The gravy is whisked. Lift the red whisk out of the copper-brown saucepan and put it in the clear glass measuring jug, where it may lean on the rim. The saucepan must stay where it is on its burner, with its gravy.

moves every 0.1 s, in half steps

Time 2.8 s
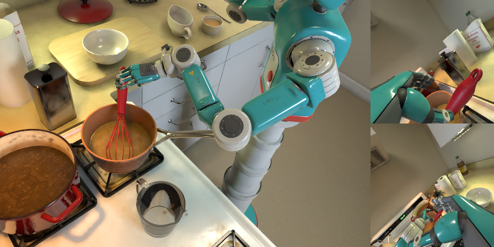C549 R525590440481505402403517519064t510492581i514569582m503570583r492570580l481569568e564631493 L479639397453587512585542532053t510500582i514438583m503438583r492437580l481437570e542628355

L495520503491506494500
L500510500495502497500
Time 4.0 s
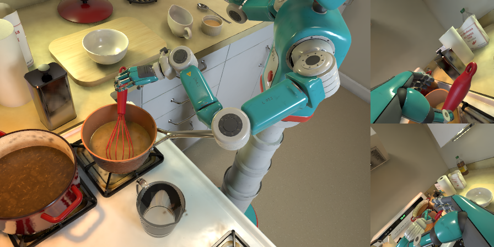C549 R525590440481505402403517519064t510492581i514569582m503570583r492570580l481569568e564631493 L479641397455589510586541529053t510500582i514438583m503438583r492437580l481437571e541629356

L498514499t500494500i500506500m500505500r500505500l500504502
L491530502500502500500t500494500r500505500l500503501
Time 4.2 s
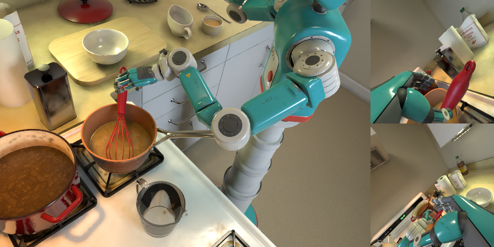C549 R525590440481505402403517519064t510492581i514569582m503570583r492570580l481569568e564631493 L479643397455589510586541529048t510498582i514441583m503439583r492439580l481438571e541629356

L487538503t500494500i500505500m500505500r500505500l500508501
L487536503t500494500i500505500m500505500r500505500
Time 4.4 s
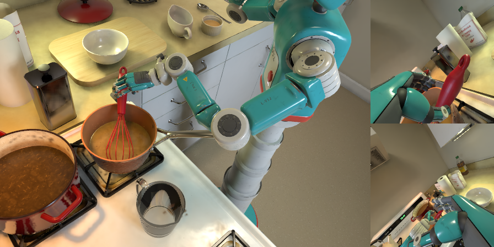C549 R525590440481505402403517519064t510492581i514569582m503570583r492570580l481569568e564631493 L477648398455589510587541529040t510493582i514445583m503443583r492443580l482444572e542630357

L491526502t500495500i500505500m500505500r500505500l500505500
L496516501t500495500i500505500m500505500r500505500l500505500e496498507
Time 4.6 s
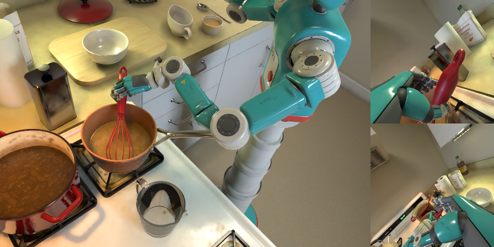C549 R525590440481505402403517519064t510492581i514569582m503570583r492570580l481569568e564631493 L475650398455589510587541529033t510490582i514448583m503447583r492446580l481447572e542632358

L498508499t500496500i500505500m500505500r500505500l500505500
Lt500496500i500505500m500505500r500505500l500505500
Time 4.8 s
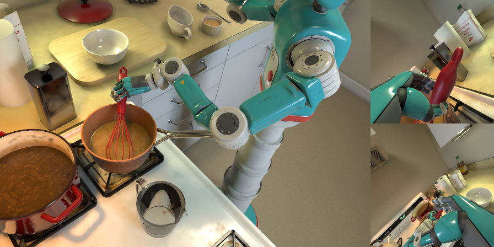C549 R525590440481505402403517519064t510492581i514569582m503570583r492570580l481569568e564631493 L475651398455589510587541529027t510488582i514451583m503450583r492449580l481451572e541631358

Lt500496500i500505500m500505500r500505500l500505500
Lt500496500i500505500m500505500r500505500l500505500
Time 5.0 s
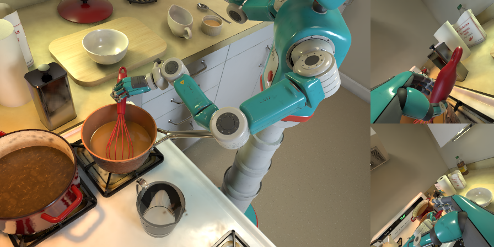C549 R525590440481505402403517519064t510492581i514569582m503570583r492570580l481569568e564631493 L475651398455589510587541529024t510486582i514453583m503453583r492453580l481454572e541631358

Lt500501500i500499500m500505500r500505500l500505500
Li500499500m500505500r500505500l501505500
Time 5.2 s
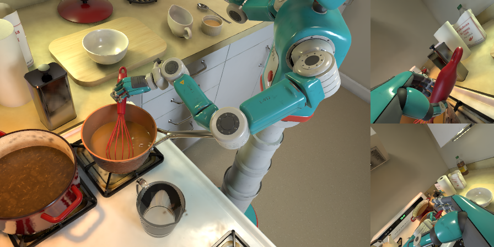C549 R525590440481505402403517519064t510492581i514569582m503570583r492570580l481569568e564631493 L475651398455589510587541529024t510487582i514452583m503455583r492456580l481457572e541631358

Lt500491498i500506499m500502499r500505500l501502500
Lt502476492i500514496m500505497
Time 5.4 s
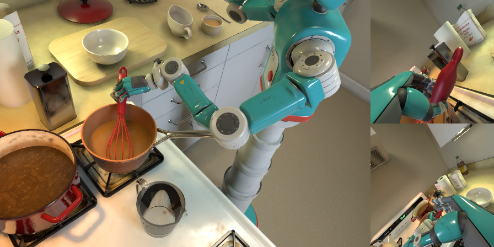C549 R525590440481505402403517519064t510492581i514569582m503570583r492570580l481569568e564631493 L475651398455589510587541529023t510487582i514453583m503455583r492458580l482459572e541631358

Lt504466483i499520492m500510495
Lt505465481i499521491m500511495r500506498
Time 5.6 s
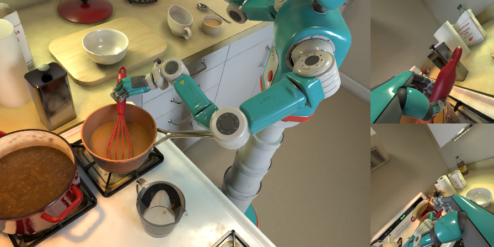C549 R525590440481505402403517519064t510492581i514569582m503570583r492570580l481569568e564631493 L475651398455589510587541529019t510483581i513454583m502455582r492458581l482458572e541631358

Lt505467482i500522491m501512495r501507497l500501500
Lm501513495l500502500
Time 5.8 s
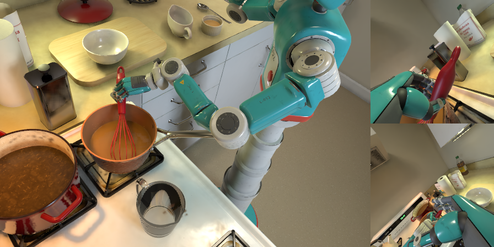C549 R525590440481505402403517519064t510492581i514569582m503570583r492570580l481569568e564631493 L475651398455589510587541529017t511482581i515455583m503456582r492460580l482459572e541631358

L504496499m501512495
L504486501r500505498
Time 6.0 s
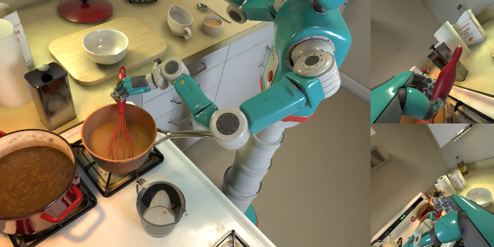C549 R525590440481505402403517519064t510492581i514569582m503570583r492570580l481569568e564631493 L475651398455589510587541529016t511482581i516456583m503457582r492461579l482460572e541631358

L501474502502498501500
L498456499504494501500
